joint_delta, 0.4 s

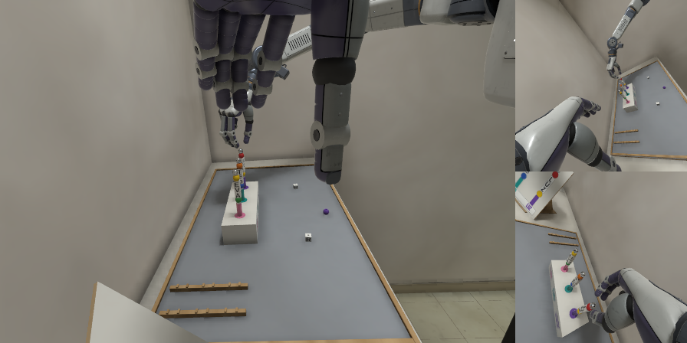R joints 96 69 -114 95 107 -37 -27, 559 -338 211, 1 0 -100, 74 68 0, 24, tips 15 27 125, 24 66 126, 6 67 126, -10 40 66, -21 39 60. L joints 43 49 -24 120 88 -75 -15, 479 151 363, 11 -23 -97, -40 88 -26, 96, tips 15 12 123, 21 -106 124, 4 -106 125, -13 -107 122, -28 -104 102. Torso joints 850. Base. Camera 493 349 408, 3 -92 -39, -100 -1 -7

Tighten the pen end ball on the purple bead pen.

R466491500488501530486499t500500500i500500500m500500500r500500500l501500500 L499501501501500500500500 B500500500
